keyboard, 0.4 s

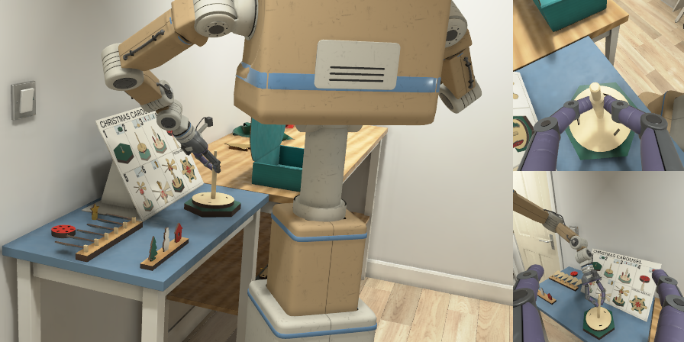R 174 215 2005, -98 7 -19, -18 2 98, 126, tips 0 -74 146, 0 74 147. L -85 541 1963, 52 72 45, 65 1 -76, 7, tips 0 11 146, 0 -12 146. Base. Camera 1467, 2 27 96, 100 -7 0

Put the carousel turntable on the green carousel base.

L> z2 thumb 0 28 14 index 0 -39 24
